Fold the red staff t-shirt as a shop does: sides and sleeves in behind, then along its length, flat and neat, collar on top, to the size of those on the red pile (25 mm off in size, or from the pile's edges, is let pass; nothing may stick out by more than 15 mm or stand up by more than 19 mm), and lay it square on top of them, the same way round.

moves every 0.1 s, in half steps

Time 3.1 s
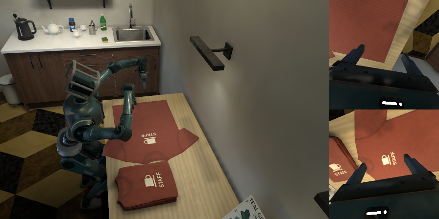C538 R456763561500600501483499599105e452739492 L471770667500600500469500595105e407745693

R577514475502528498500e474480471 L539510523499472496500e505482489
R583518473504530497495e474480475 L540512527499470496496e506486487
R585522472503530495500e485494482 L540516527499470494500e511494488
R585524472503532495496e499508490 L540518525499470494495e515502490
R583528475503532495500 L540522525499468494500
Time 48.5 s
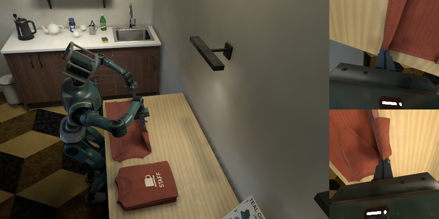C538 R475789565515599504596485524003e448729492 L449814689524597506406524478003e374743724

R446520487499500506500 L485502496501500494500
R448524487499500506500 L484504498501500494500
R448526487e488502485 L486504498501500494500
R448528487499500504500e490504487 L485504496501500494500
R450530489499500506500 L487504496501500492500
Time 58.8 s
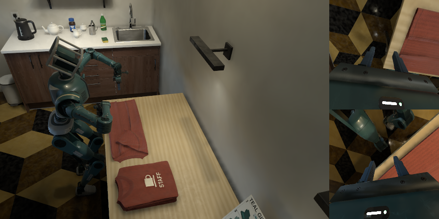C538 R395815587475597508529500596052e423743512 L413804704500600500523500403050e349740742

R501496508498508500500 L504500497
R502492518498516498503 L507500495500500500503
R505486525495522497500 L513500494
R506484531495528497500 L515500492500500500496
R505484536494532499495 L517500492
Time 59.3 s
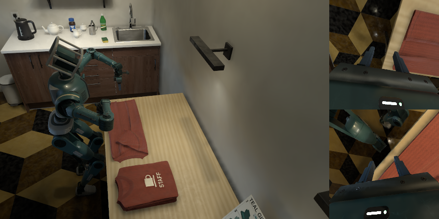C538 R396812592478597508544502590055e426741517 L415804703500600500523500403050e352740741

R505482538494534499500 L517500490
R505482540494536497500 L517500490
R505484540494536497500 L517500490
R505484540494536497500e517480550 L517498492
R505486540494536497500 L517498490500500500503
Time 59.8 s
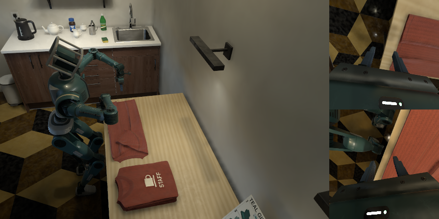C538 R397808601482598508568506573050e431738529 L419804700500600500523500403049e357739740

R503486540494536497503 L517500490
R503488540494536497497 L517500490500500500495
R503490538494534497500 L517500490
R503492540494536497500 L515500490
R501494540494536497500 L515502490
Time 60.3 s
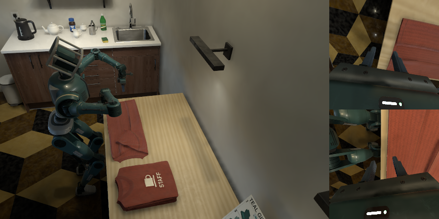C538 R398805612488599506589508544047e434734542 L424804697500600500523500403047e362739738

R501496540494536497500 L515500492
R501496540494536499500 L515500490
R501498540496536499500e501488548 L513500490
R499500540498536498500 L513502490
R499500540498536498500 L513500492
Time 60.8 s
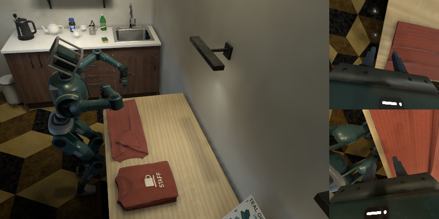C538 R399804623491600504599508512047e435732555 L428804695500600500523500403047e366739736

R499500540498536498500 L513500492
R498502543500536498500 L513500490
R498502543500536498500 L513502490
R498502543498536498500 L513502492
R498502543498536498500 L513504492
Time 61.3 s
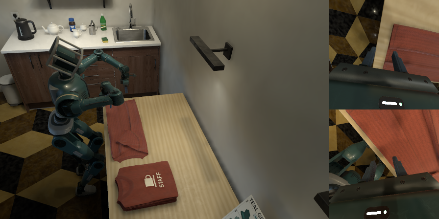C538 R398805634494600504598507479047e434731567 L431805693500600500523500403047e370739734

R498502543498536498500 L511504492
R498504543500536498500 L511504492
R498504543500536498500 L511504490
R496504543498536498500 L511504490
R496504543498536498500 L511504490
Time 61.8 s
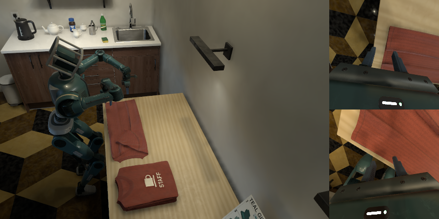C538 R398806645497600503585504448047e431731578 L434806690500600500523500403047e373739732

R496506543498536498500 L511506490
R495506541498536498500 L511506490
R495506541498536498500 L511506490
R496506543499536496500 L511506488
R494508543500536498500 L509510489
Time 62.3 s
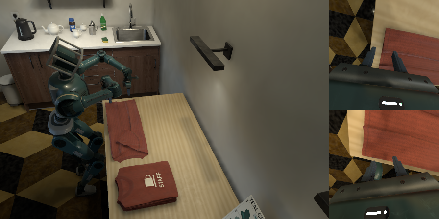C538 R397807657499600501564501423047e427732590 L437807688500600500523500403047e376740730

R493512541500536498500 L508512487
R493520541500536500500 L508520487
R493526541500536500500 L508526487
R493530539500534500500 L508530487
R492530533500530500500 L506530487e513506490
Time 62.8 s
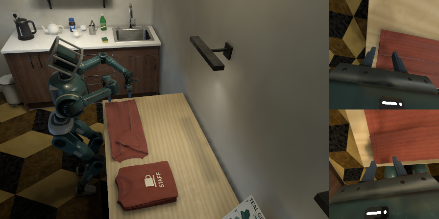C538 R395813667500600500535500406047e421736600 L439813684500600500523500403047e380742727

R495524525502522500500 L505526489
R496516519502516500500 L503516494
R499508510 L501508496
hold
R500500500
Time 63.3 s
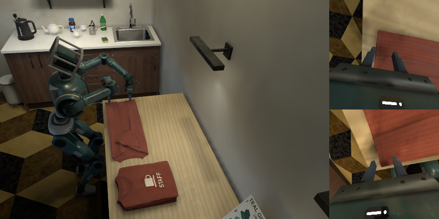C538 R394817672500600501524501403047e419739604 L440817682500600500523500403047e382743726

hold
hold
R501504496 L502506500
R503512494 L502512498
R503520490 L501520496
R503526490 L499526496
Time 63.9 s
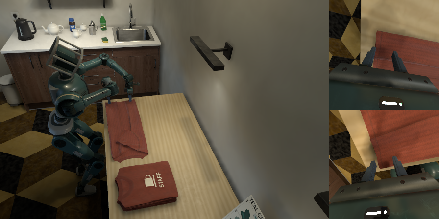C538 R395820670500600501524501403047e419740603 L440820682500600500523500403047e382744726

R503530492 L499530496
R501532496 L500530498
R502532498e502532500 L500530500
R500530500e502534500 L500530500e498512500
R500522500 L502522500e502508498
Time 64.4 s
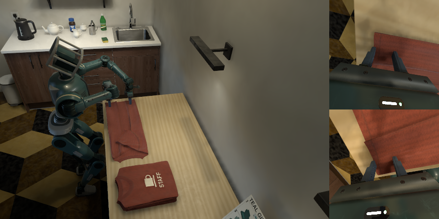C538 R395827669500600501524501403047e420746603 L440827682500600500523500403047e383749725

R500514500500500500497 L502512500e502504498
R500512500500500500509 L500510500e500502500
L500510500
hold
R502510500498500500500 L500510500498500500500
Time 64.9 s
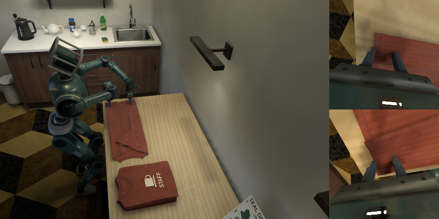C538 R395828669500600501524501403046e420747603 L440827682500600501523501403047e384748724

hold
L498510500498500500497
L500510500498500500490
hold
L498510498498500500509
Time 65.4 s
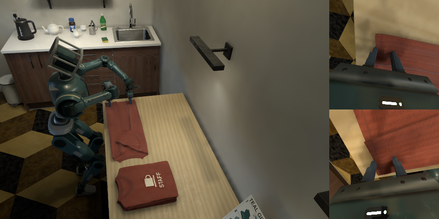C538 R395828669500600501524501403046e420747603 L440827682500600500523500403037e383748724

hold
hold
L498510502500500502500
R500510498498500500496 L498510502500500502493
R502510498
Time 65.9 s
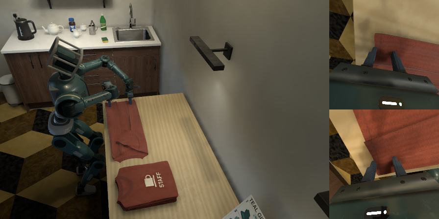C538 R395828669500600501524501403042e420747603 L440827681500600500523500403039e384748724

R502510498500500500493 L498510500498500500494
R501510496 L500510498
R501510494498500500496 L499510496500500502496
hold
R501510496498500500495 L499510496498500500496
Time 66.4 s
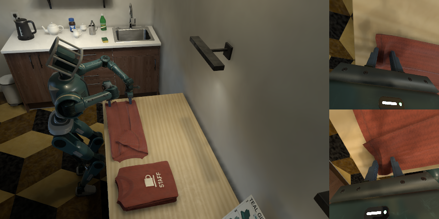C538 R395828669500600501524501403032e420747603 L440827681500600501523501403029e384748724

R503510494
R503510494498500500496 L497510496498500500496
L499510496
R501510496498500500495 L499510496500502502495
R501510494
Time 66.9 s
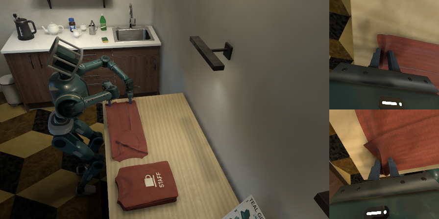C538 R395828668500600501524501403023e421747602 L441827680500600501523501403021e384748724

R503510494500500500496 L499510496498500502496
R503510494
R503510494498500500494 L499510496498500500495
L499508496
R501510494498500500495 L497510496500500500495
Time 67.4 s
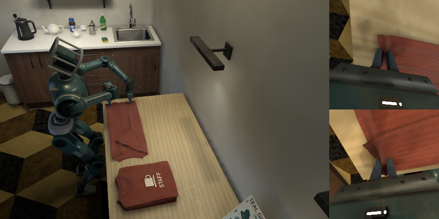C538 R395828667500600501524501403013e421747601 L441827680500600500523500403011e385749723

L497510496
R503510494498500498496 L499508494498500502497
R503510494 L499508494498500502500
R503510494498500500496 L499510494498500500497
R503510494 L499510496500500500500
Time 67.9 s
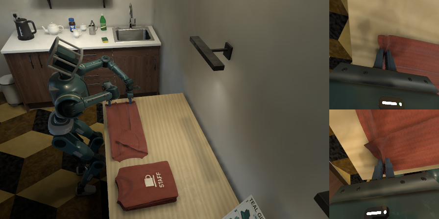C538 R395828667500600501524501403008e421746601 L441827679501600500523500403008e385749723

R503508494 L499508496
R503508492
L499508494
hold
hold
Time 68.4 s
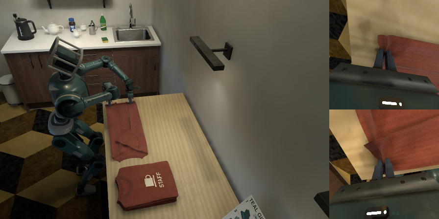C538 R395828666500600501524501403008e422746600 L441827678500600500523500403008e385749723

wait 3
R503498494 L499498496
R503484492500500500500 L499484494500500502500
R503468492502500500500 L501468490502500502500
R503456490 L502456488
R502448486504500501500 L502450486504500501500
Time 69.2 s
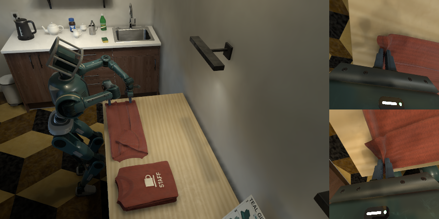C538 R396822664500600502524502403008e424742598 L441822676500600501523501403008e386746722

R504446483 L504448485504500501500
R506446481504500501500 L506448481504500501500
R506448481504500501500 L505448479504500501500
R505450477506500501500 L505448477506500501500
R507450475506500501500 L507450475506500501500
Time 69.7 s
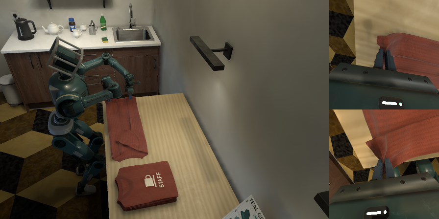C538 R397808659499600507524507403008e427734589 L442808672499600506523506403008e389739719

R506452471506500501500 L506452471506500503500
R506452471506500503500 L506452471506500503500
R506452471506500503500 L508452469506502501500
R508454469504500501500 L508454469506500501500
R508456467504500501500 L508454467506500501500
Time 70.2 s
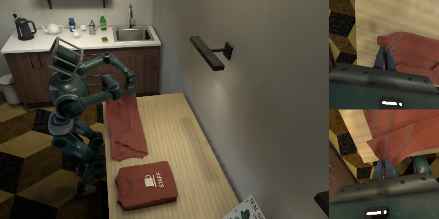C538 R399796652497599512524512404008e431728577 L444796664498599510522511403007e394733711

R510456466506500501500 L508458467506500503500
R510460466506500501500 L508462469506500501500
R508466471504500501500 L506466471506500501500e516474466
R505476477502500502500 L505474477
R502484484502500502500 L504482483504500501500
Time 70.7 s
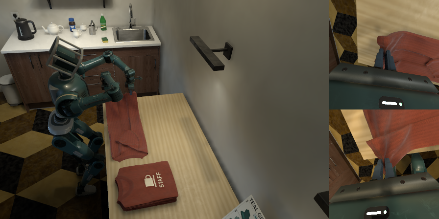C538 R401785643497599517524517404008e432723565 L446785656496599516523516404007e398727703

R501492492
L502498498500500500500
hold
hold
hold
hold
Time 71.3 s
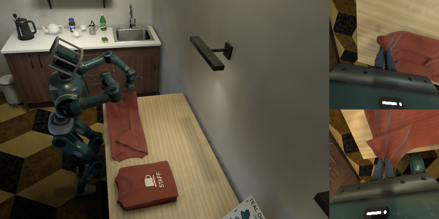C538 R401784642496598517523518404008e432723564 L446784655496599517523517404007e398726701

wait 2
B500499500
B500496500
B500492500
B500489500
B500485500
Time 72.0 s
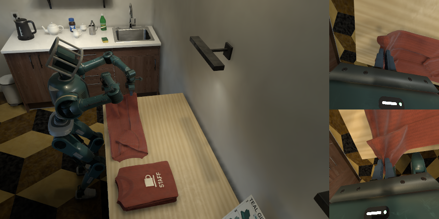C538 R402784639496598517523518404008e433723561 L447784651496599517523517404006e399726699

B500482500
B500479500
B500476500
B500473500
B500471500
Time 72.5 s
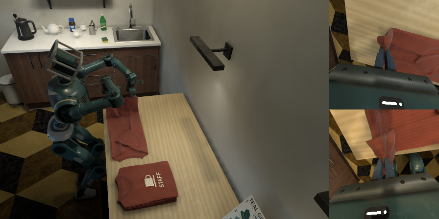C538 R405784627496598517523518404008e436723550 L450784639496599517523517404006e402726687

B500468501
B500466501
B500464500
B500463500
B500462500
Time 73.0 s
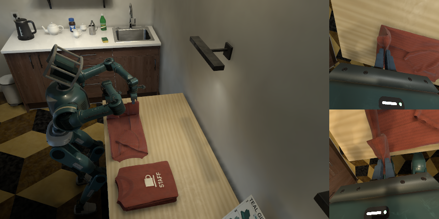C538 R409784609496598517524518404008e440723532 L454784622496599517523517404006e406726670

B500461500
B500460500
B500459500
B500459501
B500460501
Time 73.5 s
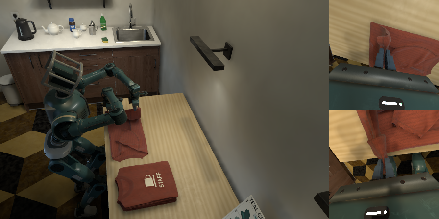C538 R414784588496598517524518404008e445723512 L459784601496598517523517404006e411726649

B500461500
B500462500
B500463500
B500465500
B500467500
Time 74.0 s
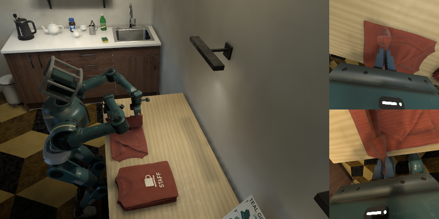C538 R419784569496598517524518404008e450723493 L464784582496598517523517404006e415726630

B500469500
B500471500
B500474500
B500476501
B500479501
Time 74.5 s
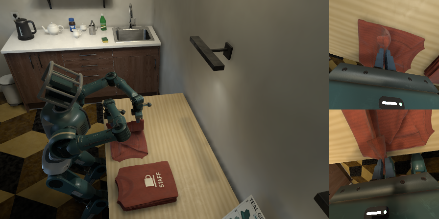C538 R422784557496598517524518405008e453723479 L467784570496598517523517404006e419726616

B500483500
B500487500
B500490500
B500493500
hold
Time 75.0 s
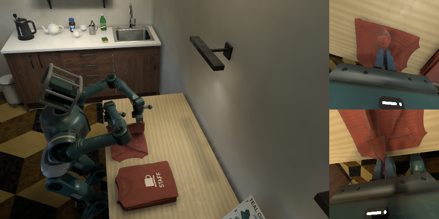C538 R424784550496598517524518405008e455723472 L469784563496598517523517404006e420726609

hold
hold
hold
hold
hold
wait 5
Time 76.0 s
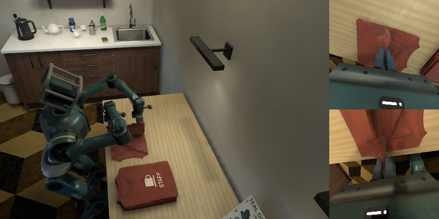C538 R424784550496598517524518405008e455723472 L469784563496599517523517404006e420726609

R501506496504500501500 L501506494504500501500
R505514489506500501500 L503514490506500501500
R508522483510500503500 L506522481510500503500
R507526481512500502500 L507528481512500502500
R509532479512500502500 L507532477515500504500
